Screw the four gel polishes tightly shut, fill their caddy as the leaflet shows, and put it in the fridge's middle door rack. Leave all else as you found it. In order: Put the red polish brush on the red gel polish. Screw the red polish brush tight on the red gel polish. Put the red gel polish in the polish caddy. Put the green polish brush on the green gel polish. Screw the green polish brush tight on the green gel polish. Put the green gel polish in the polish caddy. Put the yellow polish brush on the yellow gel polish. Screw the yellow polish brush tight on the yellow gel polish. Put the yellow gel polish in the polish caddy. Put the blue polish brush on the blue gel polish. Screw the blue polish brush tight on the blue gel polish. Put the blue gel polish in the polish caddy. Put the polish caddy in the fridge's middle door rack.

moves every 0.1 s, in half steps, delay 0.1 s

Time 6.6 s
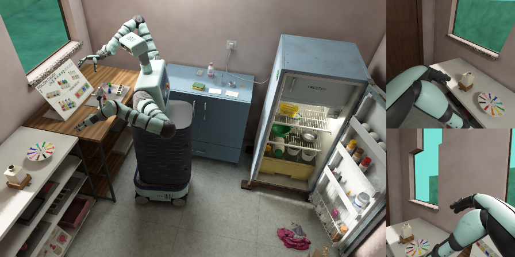C542 R334737649485555418409459489081t513490603i520589604m506590605e407694736 L360747528436562545552492585081t513510603i518411604m503411605e470741512

R495500530515502510500
R491500554530502517500
R489504579541502522500e536510533
R487510604553502525500e544518543
R490516625565500525500
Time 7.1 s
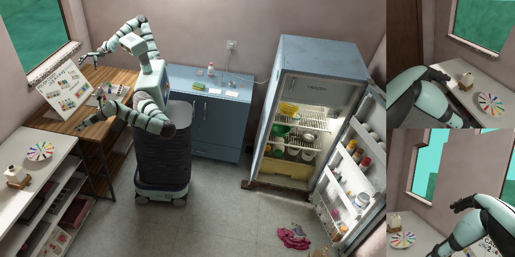C542 R330739664474572435416451479081t513490603i520589604m506590605e415697743 L360747528436562545552492585081t513510603i518411604m503411605e470741512

R497526644575494525500e554532552
R507542655581486522500e551546557
R518560655584474514500e544560557
R528580647588462505500e531572556
R535598626587444499500
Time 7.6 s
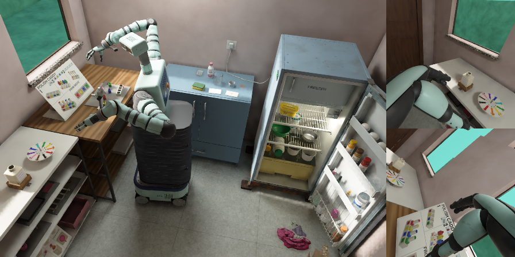C542 R331751702462591486431462439081t513490603i520589604m506590605e426708757 L360747528436562545553492585081t513510603i518411604m503411605e470741512

R538610599584424492500
R540618571581402489500e465588535
R534616543577382488500e445588526
R522606517572366485500e420580513
R510592499566354483500e402568496
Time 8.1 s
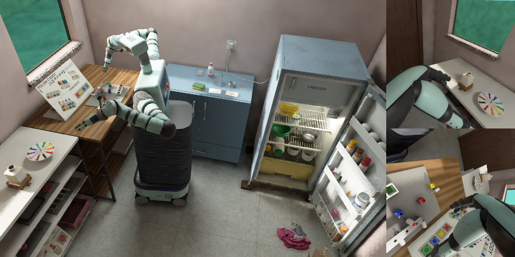C542 R339782727456587523504528404081t513490603i520589604m506590605e421732768 L360747528436562545552493585081t513510603i518411604m503411605e470741512

R499572487560346482500e395548482
R488548482557344478500e392530468
R478526483557350475500e397514460
R470508488554362473500e404494449
R466492490553376470500e418482449
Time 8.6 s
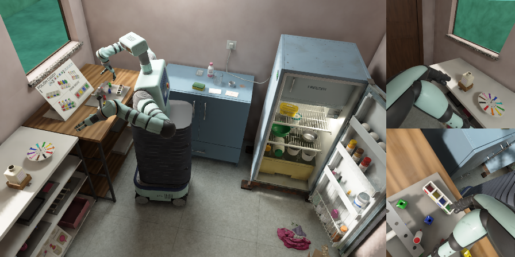C542 R337800724452588500587547514081t513490603i520589604m506590605e394743762 L360747528436562545552493585081t513510603i518411604m503411605e470741512

R465480492550392471500e430476447
R468474494545412472500e443476451
R473472497540434476500e459478461
R479478499531454482500e473482473
R487484498518472490500
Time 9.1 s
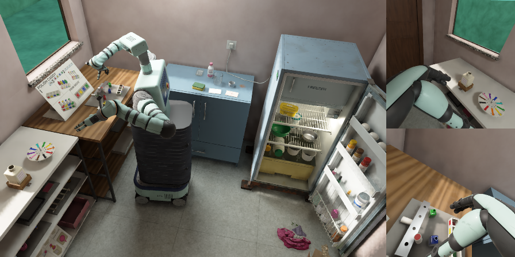C542 R328796722478597507538502592081t513490603i520589604m506590605e377738750 L360747528436562545552492585081t513510603i518411604m503411605e470741513

R497490501507488497500
hold
R502498501
hold
hold
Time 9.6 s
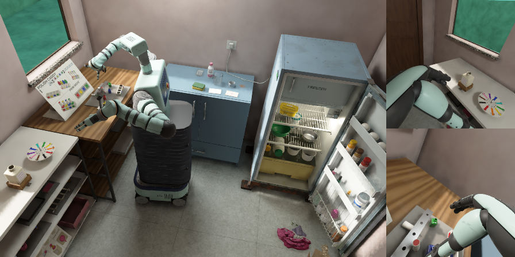C542 R327794722482598512526493596081t513490603i520589604m506590605e375736748 L360747528436562545552492585081t513510603i518411604m503411605e470741513

hold
hold
R504494501
hold
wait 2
R501522503t500504501i500493501m500496500 L497512498503504507500t500496501i500504501m500504500e494534494
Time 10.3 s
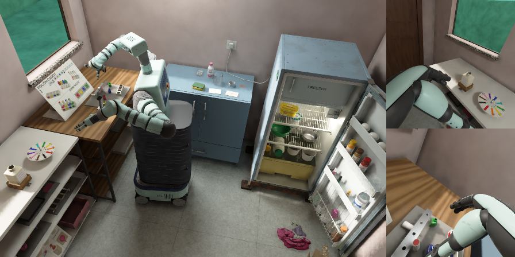C542 R327794722482598512526493596081t513490603i520589604m506590605e375736748 L360747528436562545552492585081t513510603i518411604m503411605e470741513

R499546502t500510501i500487501m500490500e490522493 L489526495506506513500t500490501i500510501m500510500e489566491
R498564499t500511501i500486501m500488500 L486526496506506513500t500489501i500512501m500512500e488568492
R497572501t500513500i500489500m500488500 L491522496505506510500t500488500i500512500m500512500e489554498
R499560502500500500500t500511500i500489500m500488500 L496512499t500489500i500511500m500512500e491530499
R502542504t500512500i500489500m500488500 Lt500489500i500511500m500512500
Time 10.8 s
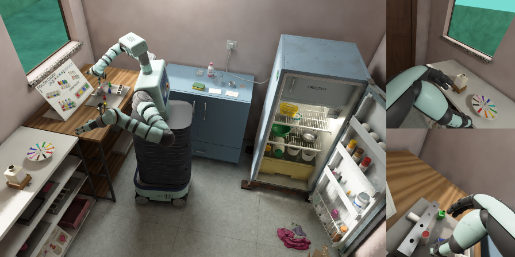C542 R326810722482598513526492596058t513504605i520572606m506576605e372744747 L356754527433553551557494582059t513497605i518426606m503425605e468755511

R503522502t500512500i500490500m500488500 Lt500495500i500502500m500502500
Rt500510500i500495500m500495500 Lt501484498i500509499m500505499
Rt500503500i500497500m500495500 Lt500497500i500503500m500503500
Rt500503500m500497500 Lt500493499i500506499m500505499
Rt500505499i500495499m500496499 Lt499503500i500499500m500502500
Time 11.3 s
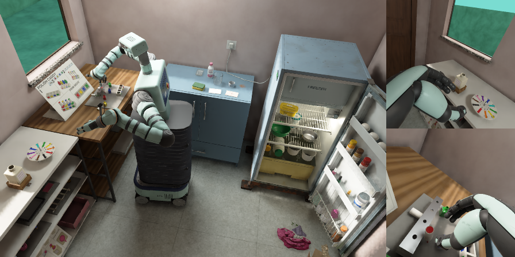C542 R326814722482598513526492596033t513516605i520561606m505563605e372748746 L356754527433553551557494582035t513483604i518437605m504434605e468756511

Rt500501500i500499500m500499500
Ri500501500 L503494502
Rt500499500
L504496501
L504496501
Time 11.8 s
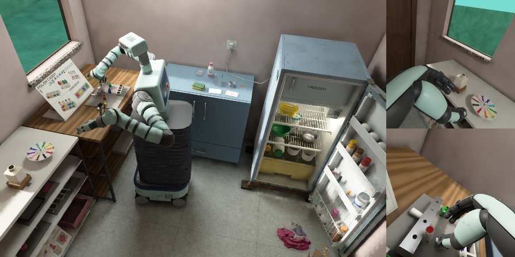C542 R326814722482598513526492596030t513518604i520561605m505561605e372748746 L357753527433553551557494582037t512485604i518436605m504436605e468756511

hold
hold
R497518505502500501500t500502500i500499500m500499500
R493538507503500502500t500507499i500496499m500496499
R493540507t500503500i500498500m500498500
R496534507502500501500t500499500
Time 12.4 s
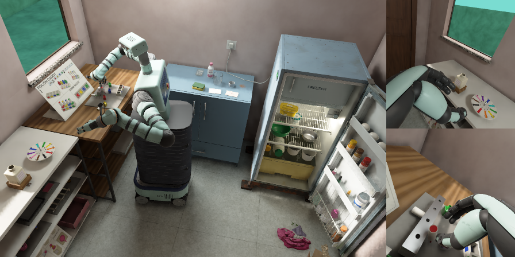C542 R325818723482597514526491596027t513520604i520559605m505560605e371752746 L357753527433553551557494582037t512485604i518436605m504436605e468756511

R497530505
R497526505
R498514503
hold
R502498501
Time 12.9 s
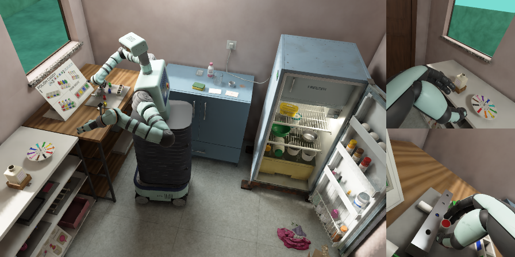C542 R323827724481597515526491596026t513520604i520559605m506559605e371758744 L357753527433553551557494582037t512485604i518436605m504436605e468756511

hold
Rt500502500i500497500m500497500
Rt500504500i500495500m500495500
Ri500495500m500495500
Rt500504500i500494500m500495500
Rt500503500i500494500m500495500
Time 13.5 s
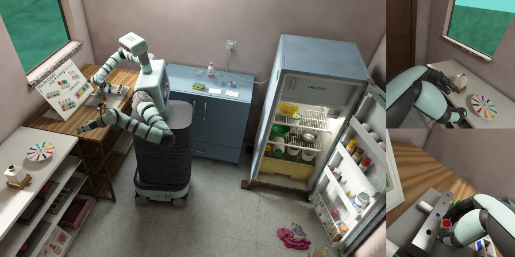C542 R323827724481597515526491596018t513523604i520554606m505554605e371758744 L357753527433553551557494582037t512485604i518436605m504436605e468756511

Rt500503500i500494500m500495500
Rt500499501i500494500m500494500
Rt500504499i500498499m500498499
Rt501511497i499497498m500497498
Rt502516495i499496498m499496497
